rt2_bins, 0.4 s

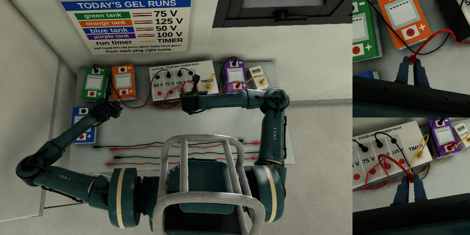R 473 -53 234, 52 -23 -82, -7 -97 23, 12. L 479 337 128, 51 -12 -85, -46 -87 -16, 12. Base. Camera 60 59 1193, 30 -1 -95, -3 -100 0

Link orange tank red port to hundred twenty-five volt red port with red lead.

0 151 142 89 156 95 89 255 150 124 129 94 106 156 255 128 128 128
